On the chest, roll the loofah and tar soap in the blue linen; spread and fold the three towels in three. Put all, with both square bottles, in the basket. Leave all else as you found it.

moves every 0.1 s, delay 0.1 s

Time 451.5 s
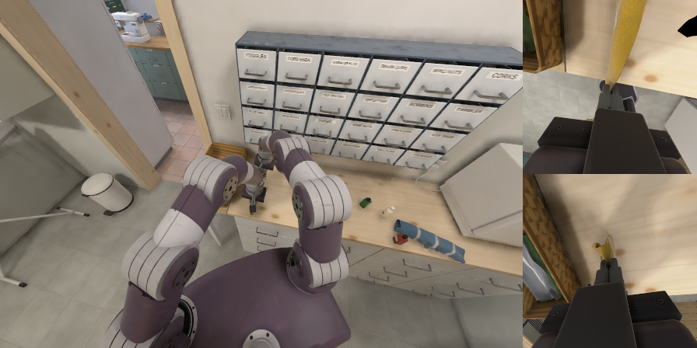C551 R495678401493599511597510478006e515581339 L485677357492599507597509477003e469570310 E480552

R486472502500500502500 L486472502500500502500e491483494
R486473501501500502500e498495500 L486473502500500503500e492484494
R486472502501500502500e496486497 L486473502501500503500e497493498
R485472502501500502500 L485473503
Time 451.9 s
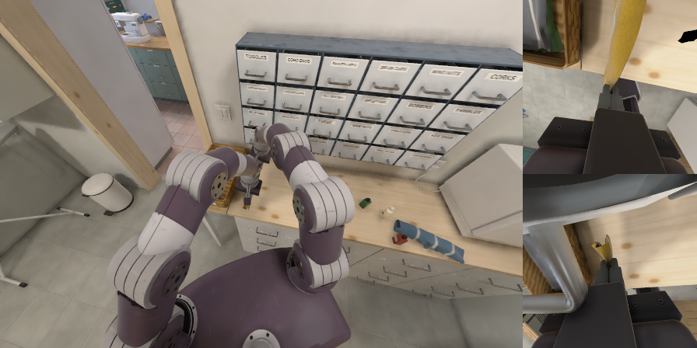C551 R490667402490599512597512478006e513577337 L479666359489599508597512477003e465564306 E480552

R483473502501500502500e495484500 L483473503501500502500e493494496
R483475502501500503500 L483475502500500503500
R487481501501500502500 L487480501
R492486501501500501500 L492487501500499502500
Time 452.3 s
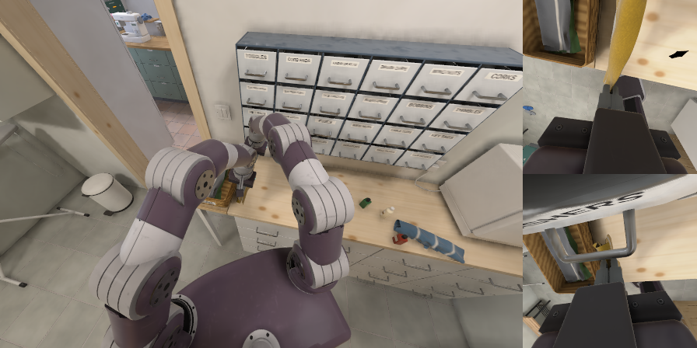C551 R482654404486598513596517478006e511568336 L472653361486599509596516477003e460557302 E480552

R496493500 L496494500
R499498499e499495503 Le500495502
hold
hold
